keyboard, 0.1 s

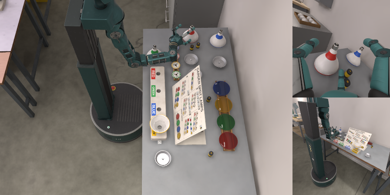R 254 1610 1390, 71 5 70, 70 7 -71, 129, tips 0 -73 152, 63 36 152, -63 36 152. Base. Camera 1741, -2 88 47, 100 3 0

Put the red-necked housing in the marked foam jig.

> d2 f3 w4 k1 q1 l1 x1
